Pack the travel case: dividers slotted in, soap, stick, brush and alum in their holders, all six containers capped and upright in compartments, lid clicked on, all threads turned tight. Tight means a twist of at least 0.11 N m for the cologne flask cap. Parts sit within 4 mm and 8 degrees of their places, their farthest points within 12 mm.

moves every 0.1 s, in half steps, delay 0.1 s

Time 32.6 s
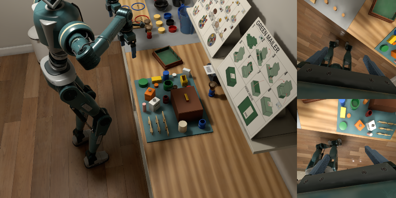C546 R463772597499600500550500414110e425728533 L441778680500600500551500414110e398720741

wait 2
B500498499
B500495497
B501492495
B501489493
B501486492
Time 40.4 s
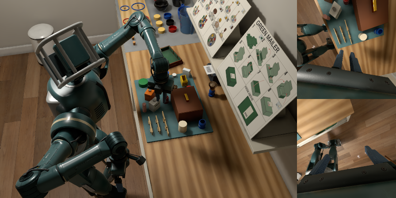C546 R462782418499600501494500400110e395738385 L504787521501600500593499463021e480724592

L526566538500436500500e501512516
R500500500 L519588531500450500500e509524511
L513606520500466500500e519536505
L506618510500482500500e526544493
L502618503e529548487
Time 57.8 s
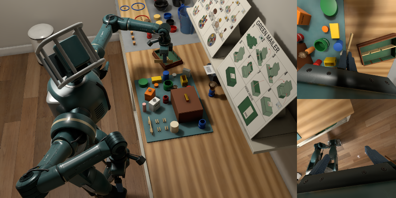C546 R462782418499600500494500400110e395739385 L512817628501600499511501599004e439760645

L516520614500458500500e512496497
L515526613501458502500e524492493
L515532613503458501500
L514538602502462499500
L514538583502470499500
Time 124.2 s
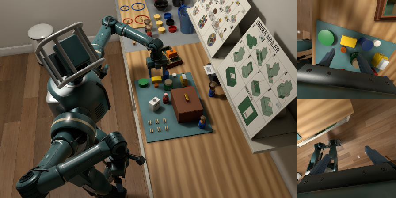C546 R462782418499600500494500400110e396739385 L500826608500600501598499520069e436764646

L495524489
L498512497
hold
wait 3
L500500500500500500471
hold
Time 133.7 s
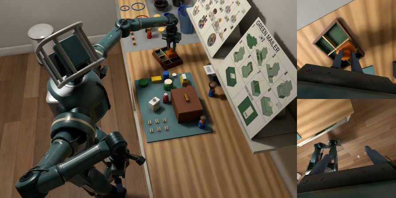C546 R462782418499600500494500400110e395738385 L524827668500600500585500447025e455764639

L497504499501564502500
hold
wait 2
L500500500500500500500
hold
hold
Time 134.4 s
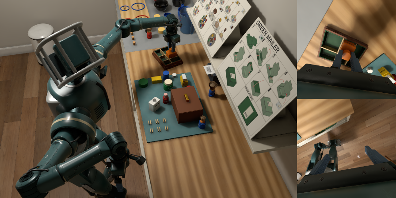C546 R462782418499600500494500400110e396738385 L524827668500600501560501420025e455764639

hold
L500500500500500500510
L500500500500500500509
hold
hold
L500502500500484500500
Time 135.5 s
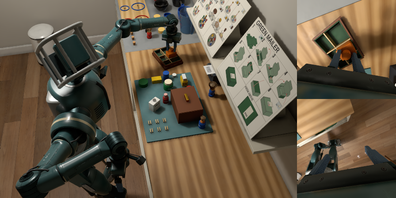C546 R462782418499600500494500400110e395738385 L524828668499600501594501465034e455765639

L500500500500388500500
L500500500500388500500
L500500500500388500500
Re500500500 L500500500502388499500e500492500
L500500500502388499500
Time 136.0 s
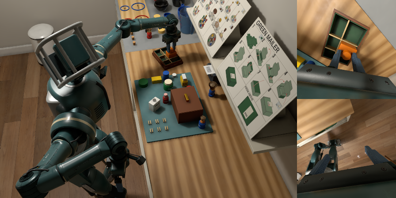C546 R462782418499600500494500400110e395738385 L523828668499600500573501568034e455765639

L500500500500388500500
L500500500500388500500
L500500500500388500500
L500500500502388499500
L500500500502388499500
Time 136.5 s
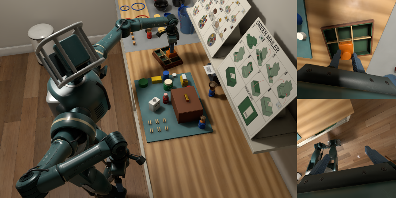C546 R462782418499600500494500400110e395738385 L523828667499600500491500600034e455764639

L500500500500388500500
L500500500500388500500
L500500500500388500500e501494497
L500500500500390500500
L500500500500388500500
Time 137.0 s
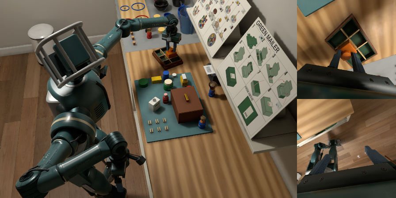C546 R462782418499600500494500400110e395738385 L523828668499600501407499536034e455764639

L500500500500388500500
L500500500502388499500
L500500500502388499500
L500500500500388500500
L500500500500388500500
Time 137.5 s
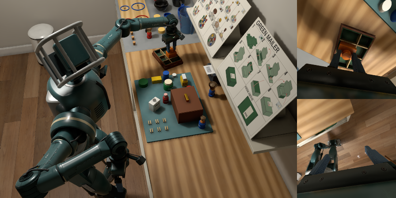C546 R462782418499600500494500400110e395738385 L523828667499600501420500440034e455764639

Re501500502 L500500500500388500500e502492499
L500500500500388500500
L500498500500406500500
L500500500500448500500
L500500500500482500500
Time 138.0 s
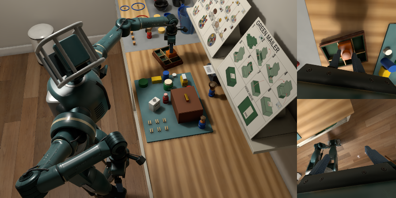C546 R462782418499600500494500400110e395738385 L523828668499600501499501400034e455763639

hold
hold
L500500500500502500466
hold
hold
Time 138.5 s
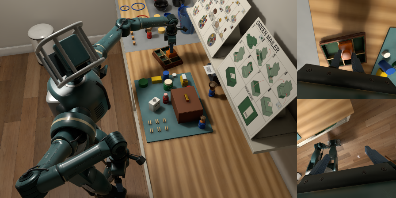C546 R462782418499600500494500400110e395738385 L523828668499600501502501400031e455763639

hold
L500502500500516500500
L500502500500558500500
L500502500500594500500
L500502500500610500500
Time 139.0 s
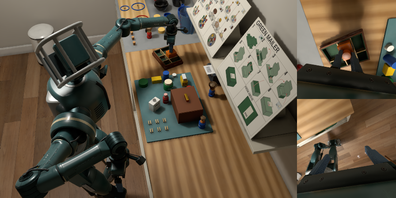C546 R462782418499600500494500400110e395738385 L523828668499600501475501403025e455763639

L500502500500612500500
L500502500498612501500
L500502500498612501500
L500502500500612500500
L500502500500612500500
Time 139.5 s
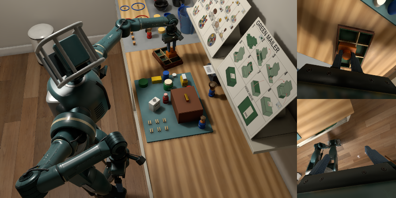C546 R462782418499600500494500400110e395738385 L523828668499600501405500470025e455764639

Re500502500 L500502500500612500500e502496499
L500502500498612501500
L500502500501612502500
L500502500501612502500
L500502500500612500500
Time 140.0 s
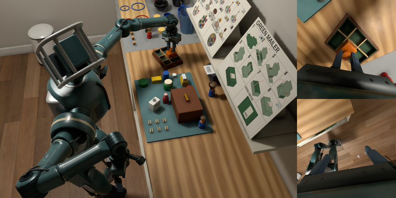C546 R462782418499600501494500400110e395738385 L523828668500600501417499556025e455764639

L500502500498612501500
L500502500500612500500
L500502500500612500500
L500502500500612500500
L498502501500612500500e500498500
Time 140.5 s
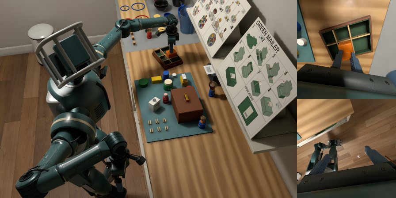C546 R462782418499600500494500400110e395738385 L523828667500600500504500600025e455765639

L498502501500612500500
L498502501500612500500
L500502500501612502500
L500502500501612502500
L500502500500612500500
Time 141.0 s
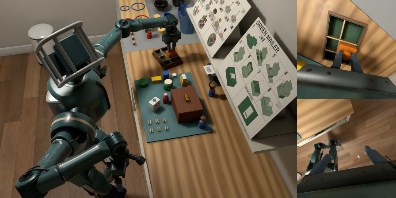C546 R462782418499600500494500400110e395738385 L523828667499600501591500541025e455765639

L498502501500612500500
L498502501500612500500
Re501500502 L500502500500612500500e502494499
L500502500501612502500
L500502500501594502500
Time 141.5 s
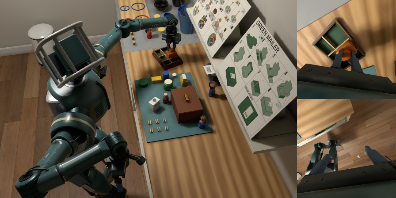C546 R462782418499600500494500400110e395738385 L523828668500600501583501444025e454765639

L500502500498554501500
hold
hold
hold
L500502500500500500510
L500502500500500500509
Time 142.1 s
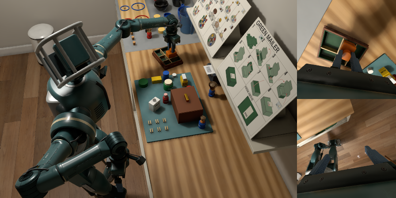C546 R462782418499600500494500400110e395738385 L523829668499600500560501420025e455765639

hold
hold
L500498500500484500500
L500498500500444500500
L500498500500408500500
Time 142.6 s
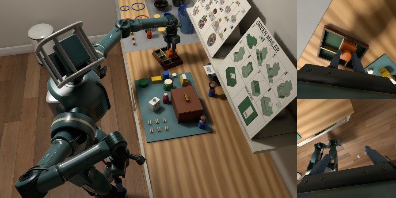C546 R462782418499600500494500400110e395738385 L523829668499600500563501422034e455765639

L500500500500394500500
L500500500500392500500
L500500500500392500500
L500500500502392499500
L500502500502392499500
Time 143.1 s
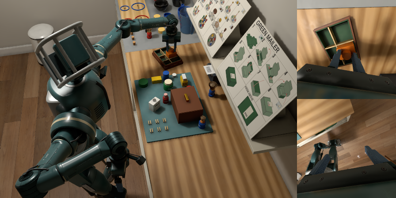C546 R462782418499600500494500400110e395738385 L523829668499600500600501501034e455765639

L500500500500392500500e501494502
Re502506499 L500500500500392500500
L500500500500392500500
L500500500500392500500e500498500
L500498500500392500500
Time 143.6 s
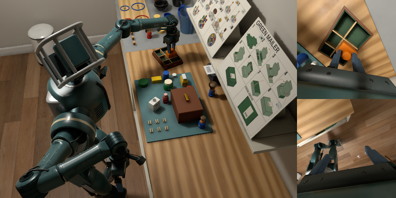C546 R462782418499600501494500400110e395739385 L523829668499600501555500583034e455765639

L500500500500392500500
L500502500500392500500
L500500500502392499500
L500500500502392499500
L500500500500394500500
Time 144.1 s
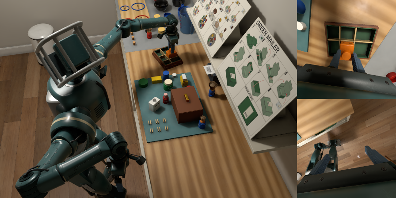C546 R462782418499600500494500400110e395738385 L523829668499600501462499592034e455764639

Re501500502 L500500500500408500500e503494498
L500500500500448500500
hold
L500500500
hold
